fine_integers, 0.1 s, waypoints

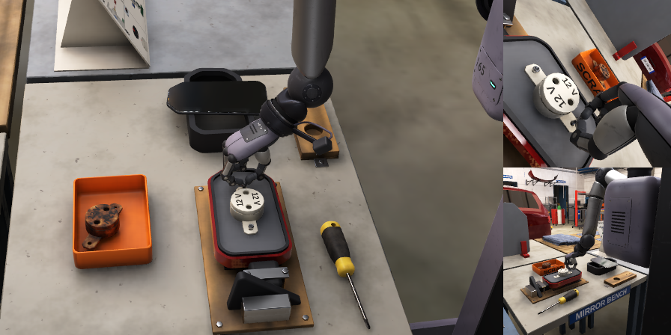R 459 -74 68, 5 1 -100, 99 13 5, 0, tips 16 28 91, 16 44 92, 5 37 55, -8 35 49. Base. Camera 665 871 969, -17 -73 -67, -98 18 6
45929,-7381,6842,20480,23354,642,0,1562,2843,9076,1633,4448,9225,534,3723,5546,-834,3494,4931,0,0,0

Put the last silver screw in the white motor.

45973,-7448,6469,20485,23354,632,0,1589,3236,8891,1677,4124,9019,532,3711,5411,-836,3491,4943,-31,2,-2
